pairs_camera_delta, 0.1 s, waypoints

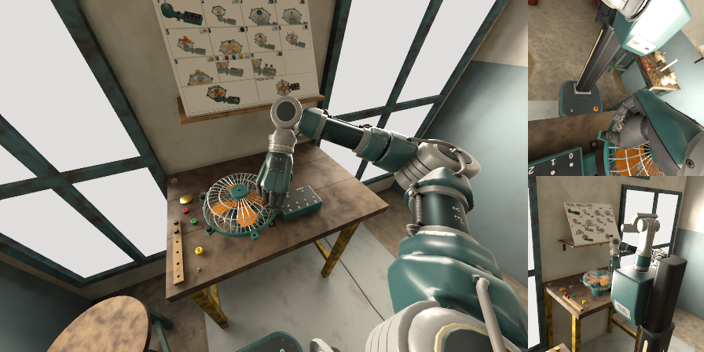R 42 73 465, 2 74 67, -28 65 -71, 10, tips 15 28 125, 15 64 126, 6 43 74, -10 40 66, -21 39 59. Base. Head -21 43. Camera 500, -2 -75 -66

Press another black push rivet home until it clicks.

position x=+0 y=+0 z=-1 rotation rx=+0.0 ry=-0.1 rz=+0.3 grip=+1 thumb thumb_x=+0 thumb_y=+0 thumb_z=-1 index index_x=+1 index_y=+0 index_z=+0 middle middle_x=+0 middle_y=+0 middle_z=+0 ring ring_x=+0 ring_y=+0 ring_z=-1 little little_x=+1 little_y=+0 little_z=-2 | base forward=+0 left=+0 turn_left=+0.0 | head pan=+0.2 tilt=-0.1
